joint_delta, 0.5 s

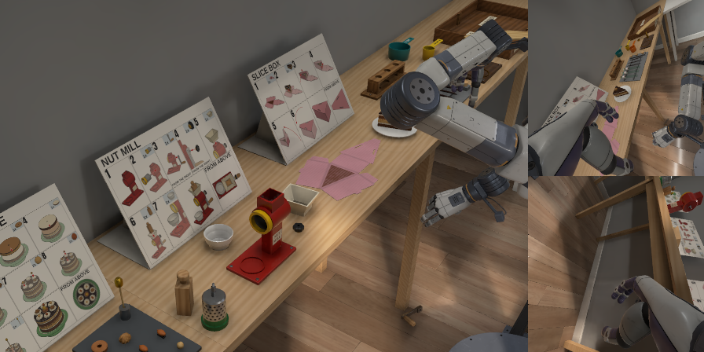R joints 28 43 -90 121 -19 -60 28, 371 -85 699, 50 -27 -82, 47 88 0, 50, tips 15 14 125, 24 79 126, 6 79 126, -10 41 66, -22 39 59. L joints 119 33 -74 131 98 -77 60, 329 -1 1175, 0 0 -100, -70 71 0, 75, tips 15 -2 125, 24 -91 125, 6 -92 126, -10 -40 66, -21 -39 59. Torso joints 673. Base. Camera -139 1613 1956, 47 -69 -55, -82 -57 1

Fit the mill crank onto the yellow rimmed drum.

R500499500500500499500501t500500500i500500500r500500500l500500500 L499501500500500500499499t500500500i500500500m500500500r500500500l500500499 B498384501
